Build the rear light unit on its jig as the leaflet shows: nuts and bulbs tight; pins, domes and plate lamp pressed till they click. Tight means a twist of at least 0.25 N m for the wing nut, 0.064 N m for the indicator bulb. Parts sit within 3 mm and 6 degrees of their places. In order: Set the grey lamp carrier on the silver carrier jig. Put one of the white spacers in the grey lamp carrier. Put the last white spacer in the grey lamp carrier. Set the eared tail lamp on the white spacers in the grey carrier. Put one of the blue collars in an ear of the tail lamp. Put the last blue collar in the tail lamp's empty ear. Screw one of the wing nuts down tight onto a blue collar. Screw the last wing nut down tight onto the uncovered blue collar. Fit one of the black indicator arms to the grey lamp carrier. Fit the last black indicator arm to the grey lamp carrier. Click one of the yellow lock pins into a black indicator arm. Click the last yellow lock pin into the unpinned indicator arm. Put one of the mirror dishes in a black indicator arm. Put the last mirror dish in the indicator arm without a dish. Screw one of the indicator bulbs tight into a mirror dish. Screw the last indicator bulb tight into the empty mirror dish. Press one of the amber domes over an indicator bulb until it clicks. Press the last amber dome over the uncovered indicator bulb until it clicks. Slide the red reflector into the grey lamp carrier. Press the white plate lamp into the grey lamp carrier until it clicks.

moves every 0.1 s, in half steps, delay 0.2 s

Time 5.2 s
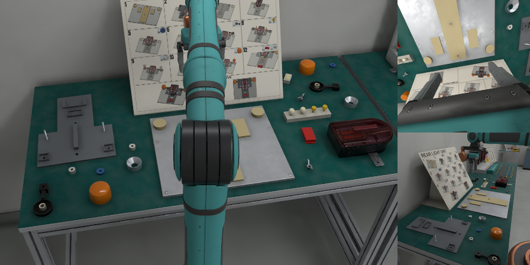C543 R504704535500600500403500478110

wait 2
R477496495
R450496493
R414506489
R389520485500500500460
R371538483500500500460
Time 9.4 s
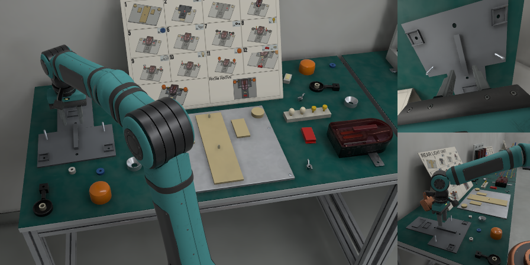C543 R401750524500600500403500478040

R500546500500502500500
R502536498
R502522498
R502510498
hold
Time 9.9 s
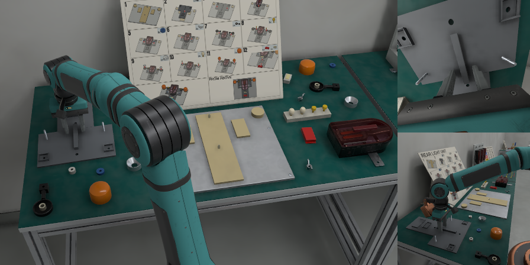C543 R401759524500600500402500478040

R502498498500500500460
hold
hold
hold
hold
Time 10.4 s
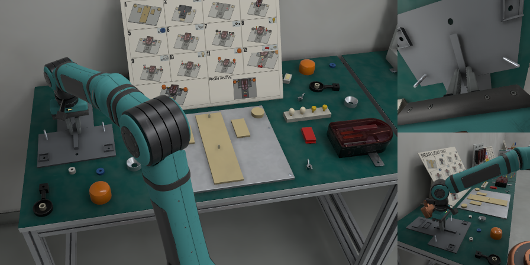C543 R401760524500600500402500478014

hold
R503474497
R508450492500506500500
R523422472500518500500
R541404452502534500500
R564410429502550500500
R583426412500566500500
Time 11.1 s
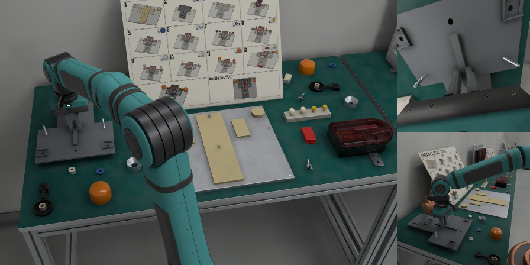C543 R403753522500600500401500484014

R596452404500578500500
R605472401500586500500
R614486405500592500500
R621494410500596500500
R627498420500600500500
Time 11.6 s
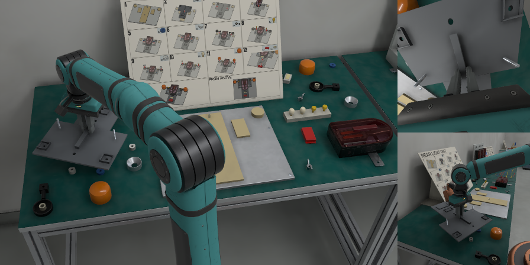C543 R420742505500600500405500532014

R633500430500604500500
R638502443499608498500
R643502454499612499500
R647502471498614499500
R649502486501616498500
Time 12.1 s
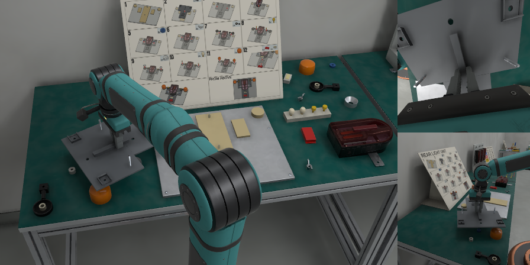C543 R445743491499600500449500586014

R649502504501614498500
R647502518500612498500
R645502535500610498500
R642502546500608498500
R638504559499604498500
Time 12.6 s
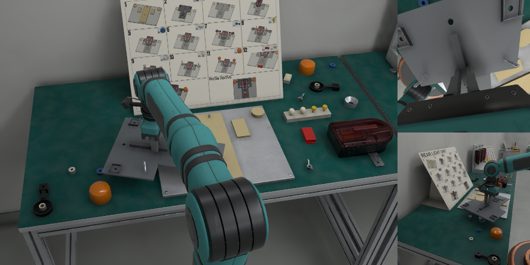C543 R473744490499600500525500597014

R634504568499598498500
R627508579499594498500
R623508584500590497500
R612514584500582497500
R599516579501570498500
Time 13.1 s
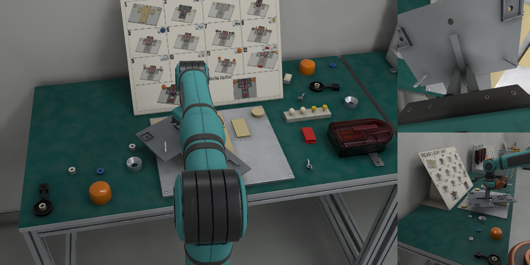C543 R499745502499600500581501558014

R574520562501552498500
R553520547500536500500
R530514527500520500500
hold
hold
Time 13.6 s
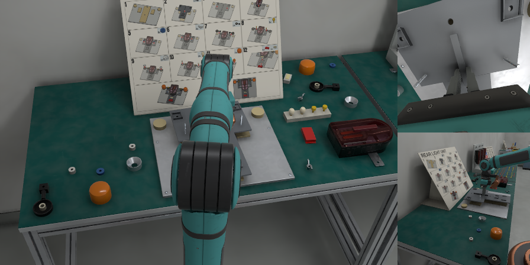C543 R516749515500600500598500521014

hold
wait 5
R496496497
hold
hold
hold
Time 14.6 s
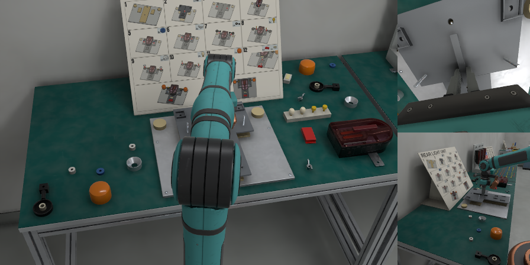C543 R517750517500600500598500519014

hold
R498502498
R499508496500502500500
R499514496
R500518498
R500520498
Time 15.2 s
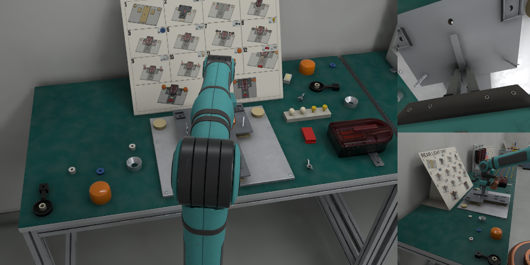C543 R516751516500600500598500518014

R500520498
R498514498
hold
hold
hold
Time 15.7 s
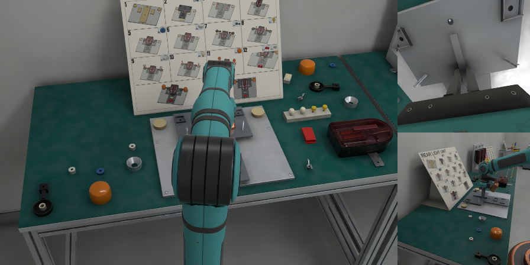C543 R516755516500600500598500518014

hold
R500498498500500500522
hold
hold
hold
hold
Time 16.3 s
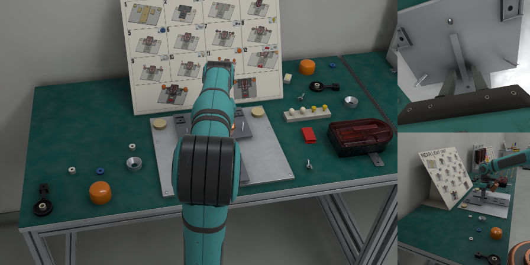C543 R516756516500600500598500518036

hold
R494474497
R487450494500498500500
R462426487500492500500
R435418478500486500503
R404428469500480500500
R382446460500474500500
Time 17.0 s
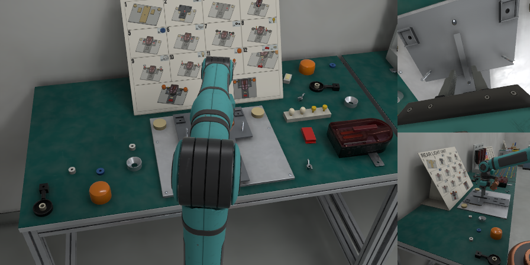C543 R514750516500600500598500519036

R367470455500472500500
R359488454500470500500
R357500453500470500500
R357508453499468502500
R357510453499468502500
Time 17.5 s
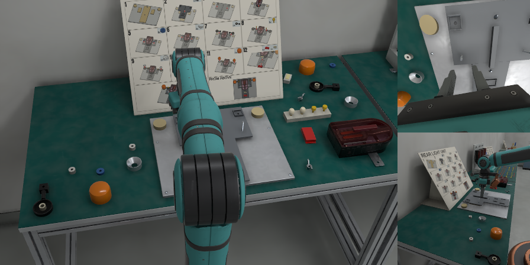C543 R492740509501600500594499535039

R357512451499468502500
R356514451499470502500
R357514452499470502500
R358514452501470503500
R358514452501468503500
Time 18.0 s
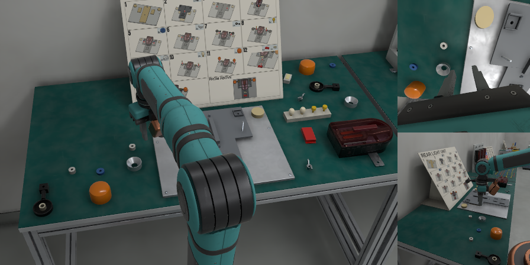C543 R464742500501600500584499554039

R358516453500468503500
R356516454499468502500
R356520454499470501500
R358520453499470501500
R368524456499472501500
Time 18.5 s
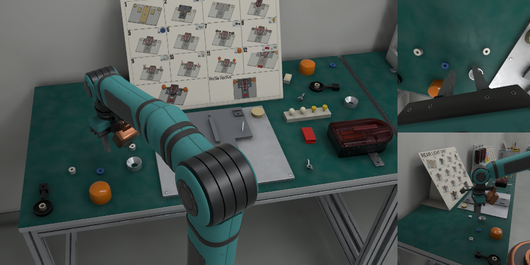C543 R437745491501600501571499570039

R381526460500474503500
R408526468500480503500
R433524477500486503500
R462516485
R481508493
